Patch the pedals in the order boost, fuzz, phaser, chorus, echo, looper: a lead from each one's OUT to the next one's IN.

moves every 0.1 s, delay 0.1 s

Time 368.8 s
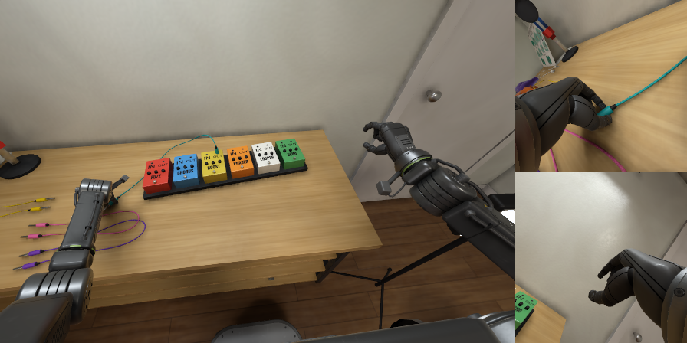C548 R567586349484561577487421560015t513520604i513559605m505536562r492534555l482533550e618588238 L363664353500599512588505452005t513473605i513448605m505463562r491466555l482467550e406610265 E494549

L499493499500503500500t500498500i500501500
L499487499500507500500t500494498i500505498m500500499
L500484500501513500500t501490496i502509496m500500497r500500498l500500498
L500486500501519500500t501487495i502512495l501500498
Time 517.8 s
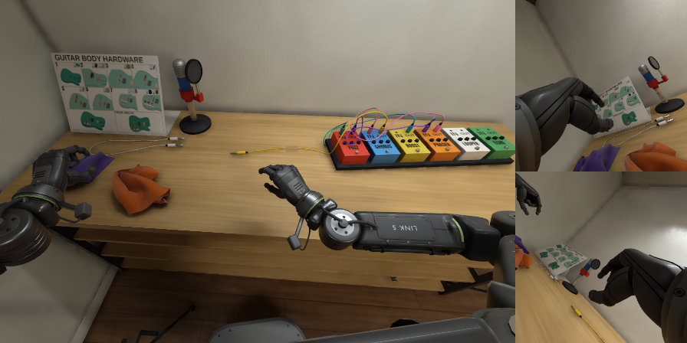C548 R503602327447557563463418544015t513520604i513559606m505537562r492534556l482533550e608584278 L399588331498563578522576439015t513480605i513441605m506463562r492466555l482467550e369563218 E494549

B502470494
B502462492
B503454490
B503448488
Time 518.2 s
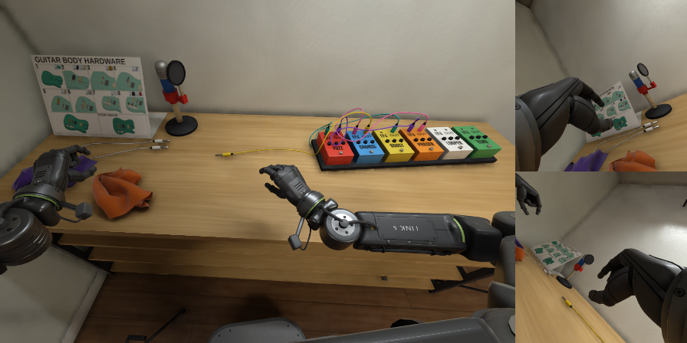C548 R503602327447557563463418544015t513520604i513559606m505537562r492534556l482533550e606584278 L400588331498563578522576439015t513480605i513441605m506463562r492466555l482467550e367563218 E494549

B503442487
B503437486
B503432485
B504429484
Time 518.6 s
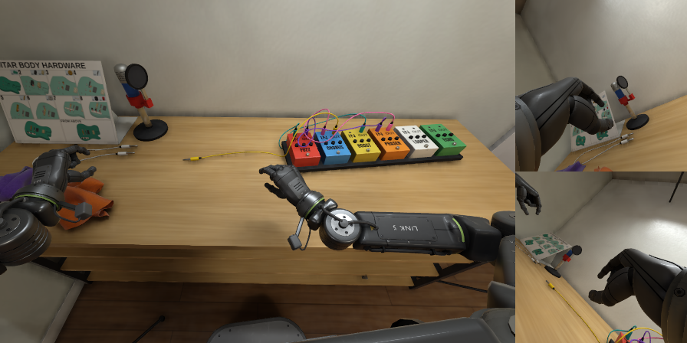C548 R503602327447557563463418544015t513520604i513559606m505537562r492534556l482533550e605584278 L400588331498563578522576439015t513480605i513441605m506463562r492466555l482467550e365563217 E494549

B504427484
B504427484
B503427484
B503428484
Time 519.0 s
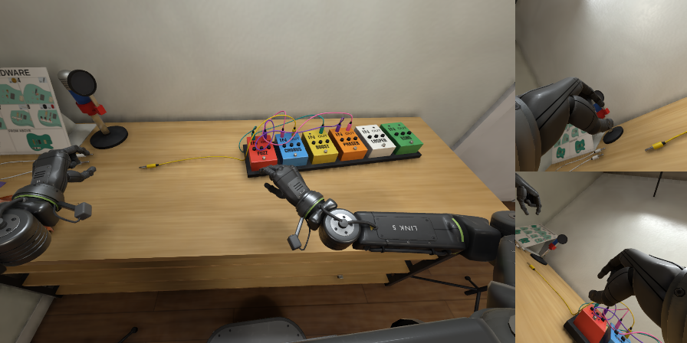C548 R502602327447557563463418544015t513520604i513559606m505537562r492534556l482533550e604584278 L399588331497563578522576439015t513480605i513441605m506463562r492466555l482467550e364563217 E494549

B503430484
B503433485
B503437486
B503443487
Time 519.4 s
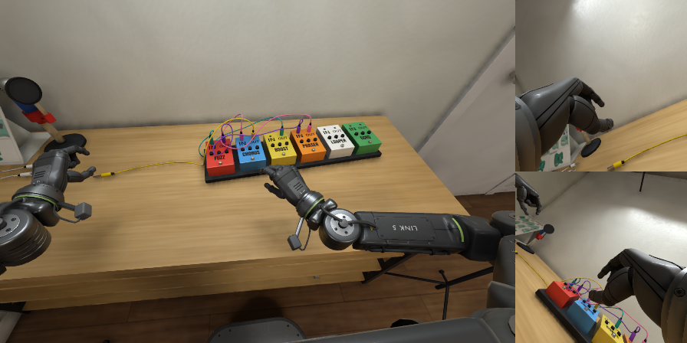C548 R502602327447557563463418544015t513520604i513559606m505537562r492534556l482533550e604584278 L399588331497563578522576439015t513480605i513441605m506463562r492466555l482467550e365563217 E494549

B503449489
B503456490
B502464492
B502473494
